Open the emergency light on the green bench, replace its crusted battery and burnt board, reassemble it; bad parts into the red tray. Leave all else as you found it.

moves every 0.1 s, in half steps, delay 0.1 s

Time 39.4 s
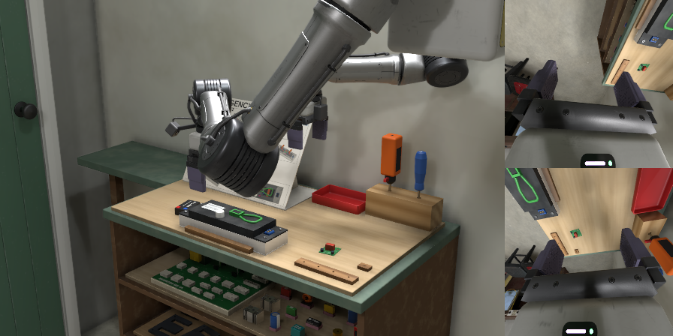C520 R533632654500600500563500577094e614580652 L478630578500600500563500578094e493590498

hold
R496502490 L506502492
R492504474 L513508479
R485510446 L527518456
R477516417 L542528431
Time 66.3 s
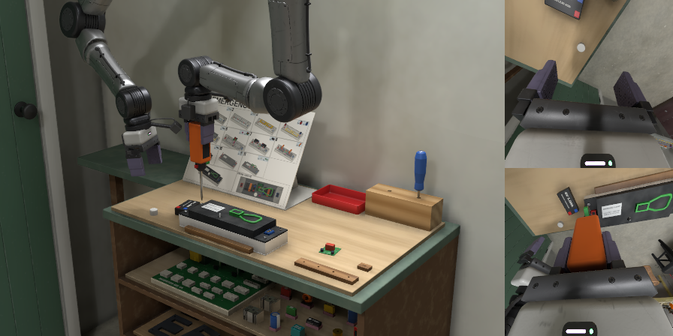C520 R464635670500600500577500437042e520591611 L427655673513599496470500404094e380562728

R500514500
R501514499
R500510500
R500510500
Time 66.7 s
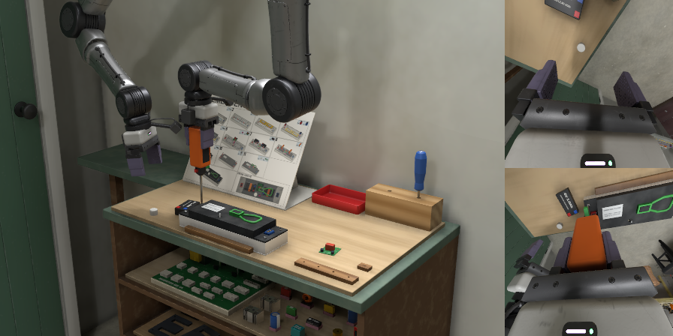C520 R463638670500600500577500437042e520591611 L427655673513599496470500404094e380562728

hold
hold
hold
hold
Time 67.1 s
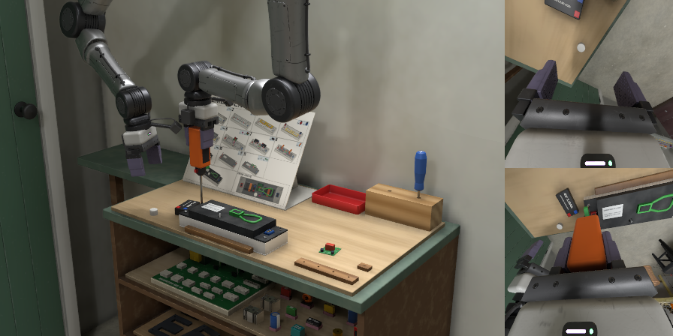C520 R463638670500600500577499437042e520591611 L427655673513599496470500404094e380562728

hold
hold
hold
hold
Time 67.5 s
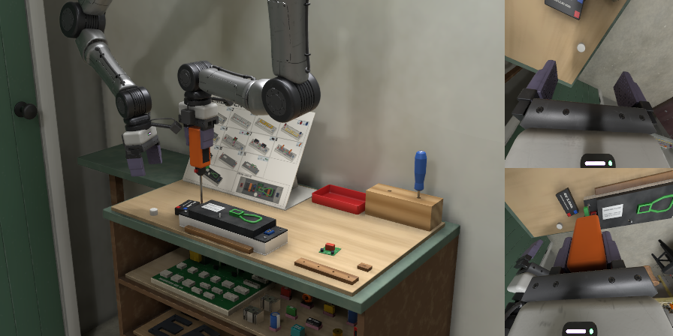C520 R463637670500600500577499437042e520591611 L427655673513599496470500404094e380562728

hold
hold
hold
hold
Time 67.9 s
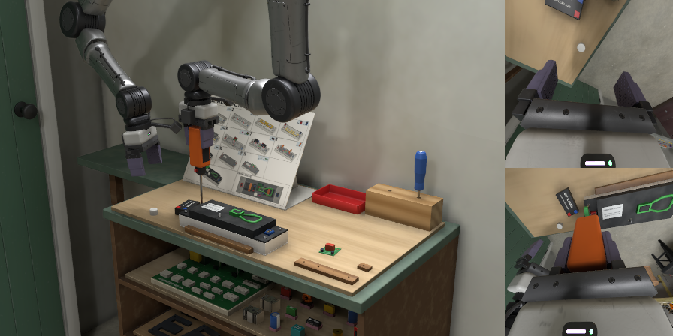C520 R463637670500600500577499437042e520591611 L427655673513599496470500404094e380562728

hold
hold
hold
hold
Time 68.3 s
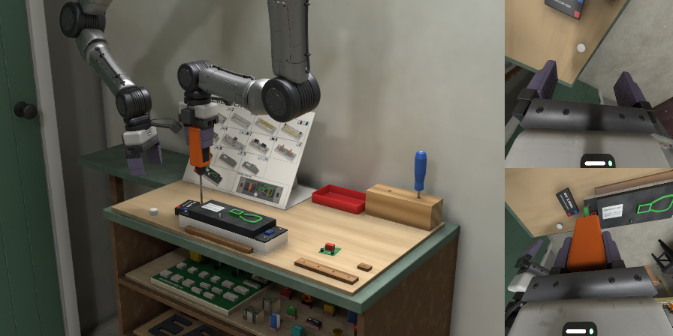C520 R463637670500600499577499437042e520591611 L427655673513599496470500404094e380562728

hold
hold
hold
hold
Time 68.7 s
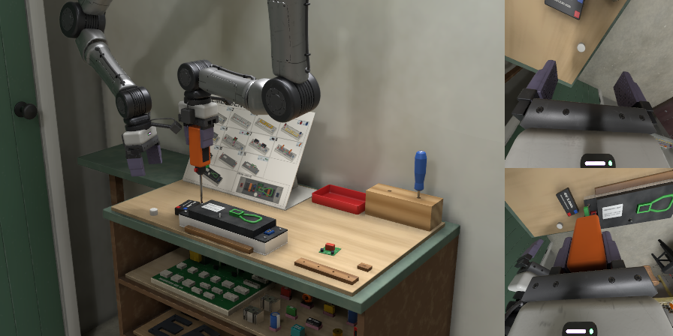C520 R463637670500600499577499437042e520591611 L427655673513599496470500404094e380562728

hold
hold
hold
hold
